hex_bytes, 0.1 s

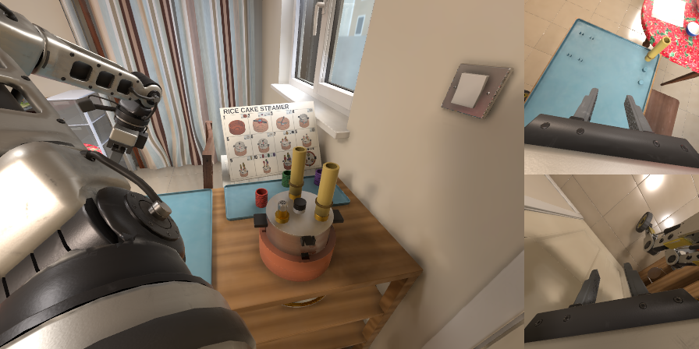R 387 297 -345, 0 100 0, -97 0 24, 44. L -375 264 451, -52 83 -22, -37 1 93, 48. Base. Head 55 33. Camera 491, 0 54 84, 100 0 0

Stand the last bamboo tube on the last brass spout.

8008008008008008009918D88A78F678F81C8A490C800800800800800
